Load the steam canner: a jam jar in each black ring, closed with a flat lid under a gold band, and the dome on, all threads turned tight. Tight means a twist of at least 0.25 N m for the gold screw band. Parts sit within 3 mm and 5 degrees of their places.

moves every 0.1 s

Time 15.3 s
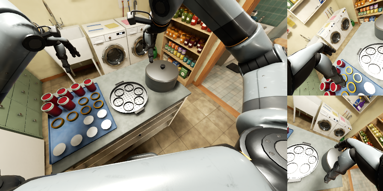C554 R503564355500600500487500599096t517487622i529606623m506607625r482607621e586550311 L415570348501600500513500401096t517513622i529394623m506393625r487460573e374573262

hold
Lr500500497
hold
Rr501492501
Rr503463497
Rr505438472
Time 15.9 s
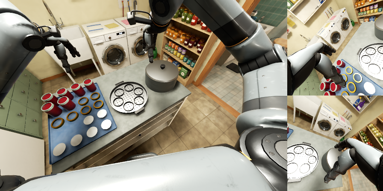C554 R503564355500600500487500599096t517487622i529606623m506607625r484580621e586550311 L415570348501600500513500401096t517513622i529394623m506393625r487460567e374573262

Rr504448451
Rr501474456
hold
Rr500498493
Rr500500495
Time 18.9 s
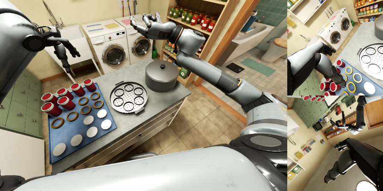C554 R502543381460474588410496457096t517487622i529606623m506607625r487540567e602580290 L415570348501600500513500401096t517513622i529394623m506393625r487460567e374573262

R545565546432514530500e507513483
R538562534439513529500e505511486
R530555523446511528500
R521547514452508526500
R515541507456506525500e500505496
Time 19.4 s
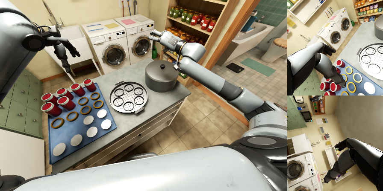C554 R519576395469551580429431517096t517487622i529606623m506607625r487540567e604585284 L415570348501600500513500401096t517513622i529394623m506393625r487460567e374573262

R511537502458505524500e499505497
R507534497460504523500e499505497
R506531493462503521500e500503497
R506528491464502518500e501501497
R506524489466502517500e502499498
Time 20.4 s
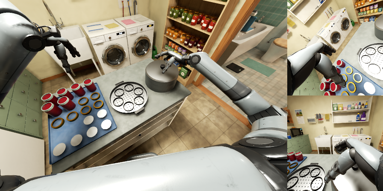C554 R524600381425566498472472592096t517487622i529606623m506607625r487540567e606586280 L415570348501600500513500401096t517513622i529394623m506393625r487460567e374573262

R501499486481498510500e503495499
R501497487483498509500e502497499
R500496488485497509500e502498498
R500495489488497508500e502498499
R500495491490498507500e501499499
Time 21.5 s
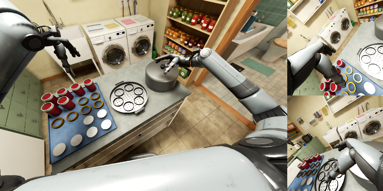C554 R524596372414542473470500595096t517487622i529606623m506607625r487540567e607584279 L415570348501600500513500401096t517513622i529394623m506393625r487460567e374573262

R500512500 L498514494500503500500t500495501i500504501m500505500
R500526500 L496529488500506500500t500490502i499510501m500511500
R500535500 L493542482500508500500t500486502i499511501m500512500
R499537500 L491548478500509500500i500505500m500505500
R499532499 L491553477500510500500t500494500i500504500m500505500
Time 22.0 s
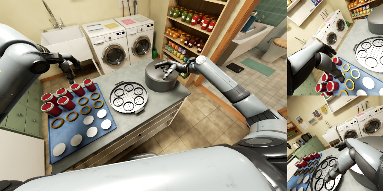C554 R524609372414542473470500595096t517487622i529606623m506607625r487540567e605590278 L412587341501600501502500400080t517501624i528405625m506405625r487460567e372581247

R500522499 L492553477500511500500t500501501m500503500r500500499
R501511500 L493554477500511500500t500509498i500501500m500502500
L492554477500510500500t500504498i500501500m500501500
L492553477499510500500t500500499
L491554477499511501500t500497500
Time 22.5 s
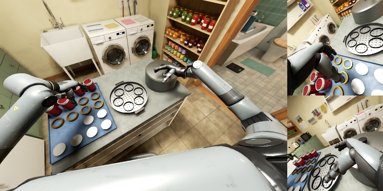C554 R524615372414542473470500595096t517487622i529606623m506607625r487540567e603593278 L408615329501600501482501402079t517502624i528408625m506407625r487460566e375591222

L491554477500511501500t500496500
L492553477500510500500t500490501i500505500m500506500r500499499
L492551478500509500500t500500499i500501500m500501500r500499500
L493548479500509500500t500497500i500502500m500501500
L494537484500507500500t500503499i500497500m500497500r500500501
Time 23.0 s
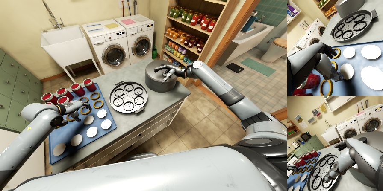C554 R524615372414542473470500595096t517487622i529606623m506607625r487540567e603593278 L403644317500600501464501407071t517497624i527410625m506410625r487459566e380593207

L496525489500505500500i500498500
L498513494
hold
R500500500
hold
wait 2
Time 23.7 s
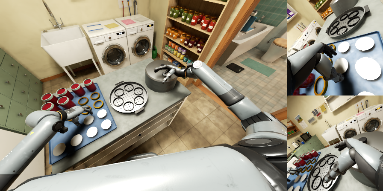C554 R524615372414542473470500595096t517487622i529606623m506607625r487540567e603593278 L402650314500600501460501409074t517499623i528408625m506408625r487459567e381593204

hold
L502511502500500499500
L504521503
L503521502500500499500
L501515501
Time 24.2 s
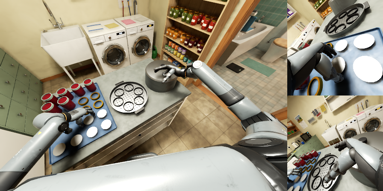C554 R524615372414542473470500595096t517487622i529606623m506607625r487540567e603593277 L403658315502600501460501409074t517499623i528408625m506408625r487459567e382596206

L500511500
L500509500
L500506500
hold
hold
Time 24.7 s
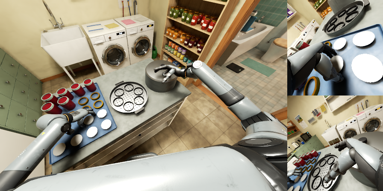C554 R524615372414542473470500595096t517487622i529606623m506607625r487540567e603593278 L403661316502600501459502409074t517499623i528408625m506409624r487459567e383597206

L500497499
L500494499
L500495500
hold
hold
Lt501495500i500503500m500503500
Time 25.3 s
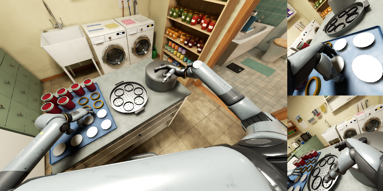C554 R524615372414542473470500595096t517487622i529606623m506607625r487540567e603593278 L403659315502600501460502409074t517499623i528409625m506408625r487459567e383596206

hold
Lt501495500
Lt500495500i500503500m500503500
hold
Lt500496500i500503500m500503500
Li500503500
Lt501496500m500503500
Li500503500
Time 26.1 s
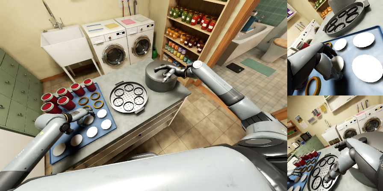C554 R524615372414542473470500595096t517487622i529606623m506607625r487540567e603593278 L403659315502600501460502409061t518491623i527414625m506413625r487459567e383596206

hold
Lm500503500
hold
L498498501i500503500
L492488505500501500500
L484478510
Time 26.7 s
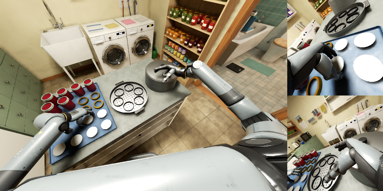C554 R524615372414542473470500595096t517487622i529606623m506607625r487540567e603593278 L402657316502600501459502409060t518491623i527415625m506414625r487459567e381595207

L473472517500502500500
L464470522500502500500e486487520
L460469525500502500500e487489524
L459469525500502500500
L458470525500502501500
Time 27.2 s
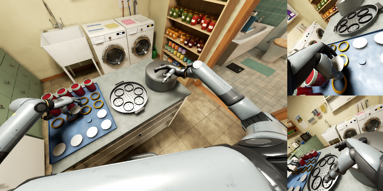C554 R524615372414542473470500595096t517487622i529606623m506607625r487540567e603593278 L383641328502600501456502410060t518491623i527415625m506414625r487459567e374588218

L458472526500502501500
L458477526500502501500
L460482524500502501500
L468489519
L478495513500501500500
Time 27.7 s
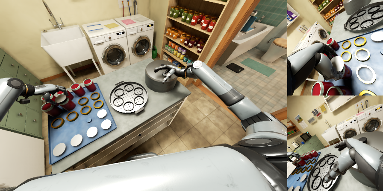C554 R524615372414542473470500595096t517487622i529606623m506607625r487540567e603593277 L363630341500600501452501412060t518491623i527415625m506414625r487459567e371584235

L489499506
hold
L500500500500500501500
hold
hold
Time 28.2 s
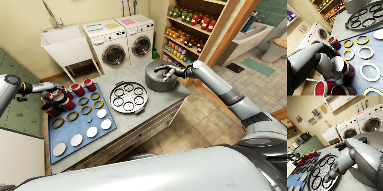C554 R524615372414542473470500595096t517487622i529606623m506607625r487540567e603593278 L360630343500600501451501413060t518491623i527415625m506414625r487459567e372584238

hold
hold
L501511499500500499500
L502522499501500499500
L502522499
L500513499
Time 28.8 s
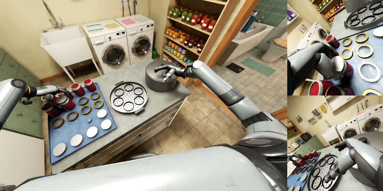C554 R524615372414542473470500595096t517487622i529606623m506607625r487540567e603593278 L360637343501600501452502413060t518491623i527415625m506414625r487459567e373587238

L500506499
hold
hold
hold
Lt499504500i500497500m500497500
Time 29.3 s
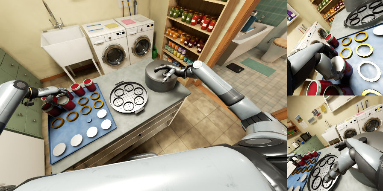C554 R524615372414542473470500595096t517487622i529606623m506607625r487540567e603593278 L360638343501600502452502413060t518491623i527415625m506414625r487459567e373588238

L500500500t499506500
hold
Lt499504500i500497500m500497500
hold
Li500497500m500498500
Lt500501500m500498500
Li500498500m500498500
Li500498500
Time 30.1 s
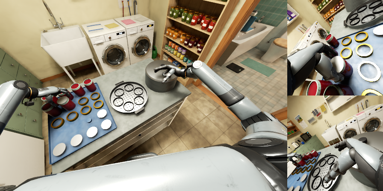C554 R524615372414542473470500595096t517487622i529606623m506607625r487540567e603593278 L360638343501600502452502413075t517499623i528408625m506408625r487459567e373588238

Lt500501500
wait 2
L498488492500498500500t500504500i500495500m500495500
L496477482500496500500
L492478465500495500500
L489489450499493500500
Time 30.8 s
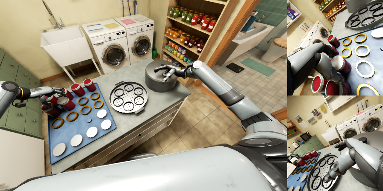C554 R524615372414542473470500595096t517487622i529606623m506607625r487540567e603593277 L358632335501600502456502410084t517503623i528403625m506403625r487459567e371584228

L487505445499491500500
L488521449499491500500
L491537463499491500500
L494546478499491500500
L498542490499493500500
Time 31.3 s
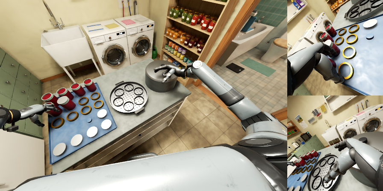C554 R524615372414542473470500595096t517487622i529606623m506607625r487540567e603593278 L352645313501600501472501404084t517503623i528403625m506403625r487459567e376586208

L500530497499496501500
L500515500
hold
hold
hold
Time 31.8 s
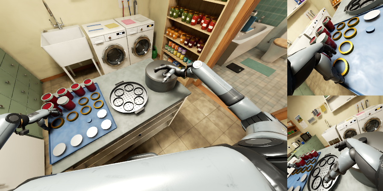C554 R524615372414542473470500595096t517487622i529606623m506607625r487540567e603593278 L352653312500600500475500403084t517503623i528403625m506403625r487459567e377589208

hold
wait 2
L499509499500500499500
L498517499
L498518500501500499500
L499514500
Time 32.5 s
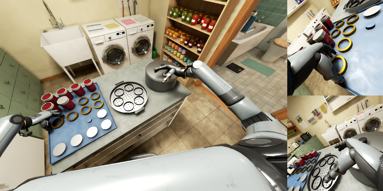C554 R524615372414542473470500595096t517487622i529606623m506607625r487540567e603593277 L352659312501600501475501403084t517503623i528403625m506403625r487459567e378591209

hold
L500502499
hold
hold
Lt500496500i500502500m500502500
Lt500490500i499508500m500508500
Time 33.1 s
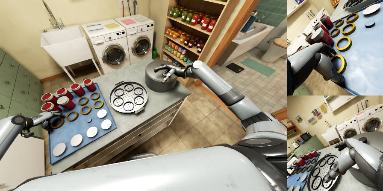C554 R524615372414542473470500595096t517487622i529606623m506607625r487540567e603593278 L352660312501600501475501403080t517501623i528405625m506404625r487459567e379592210

Lt500487500i499511500m500511500
Lt500494500i499511500m500511500
Lt500499500i500499500m500500499
Lt501486500i500502500m500504499r500500499
Lt502472498i500508500m500509499r500500497
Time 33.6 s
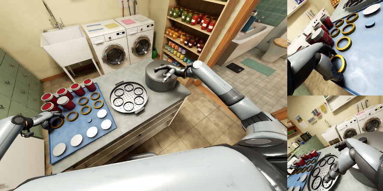C554 R524615372414542473470500595096t517487622i529606623m506607625r487540567e603593278 L352660312501600501475501403067t517494623i527411625m506410624r487459566e379592210

Lt502466495i499515499m500515498
L500497500i499516500m500516498r500500497
L500483501t502468495i499518499m500519497r500500497
L501466501500499500500r500500497
L502451503500496500500t503469495i499517499m500518497r500500497e492478491
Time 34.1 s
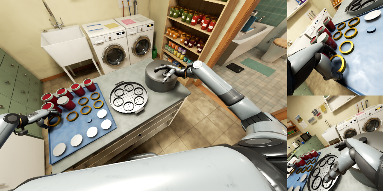C554 R524615372414542473470500595096t517487622i529606623m506607625r487540567e603593277 L352650312501600501477501403065t516492624i527412625m506411624r487459561e378589208

L502444508500491500500t503471496i499515500m500516498r500500497
L505451519499478500500t503473496i499514500m500515498
L508464531499465500500t503474497i499513500m500514498r500499498
L510478539500458501500r500499498e497510522
L510489542501456501500e500522536
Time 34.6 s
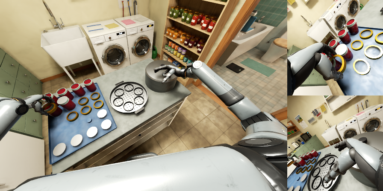C554 R524615372414542473470500595096t517487622i529606623m506607625r487540567e603593278 L355630326501600500531499405065t517492624i527411625m506411624r487458557e374584211

L510496543501455501500t502474497r500499499e503527549
L510499541500456501500
L509500534500464501500
L507500525501475501500
L504500513500487501500
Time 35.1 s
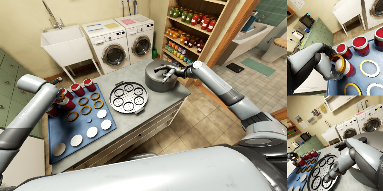C554 R524616372414542473470500595096t517487622i529606623m506607625r487540567e603593277 L360630343501600500582500442065t517492624i527411625m506411624r486458557e377596236

L502500504500495501500
hold
hold
L500500500500501500500
hold
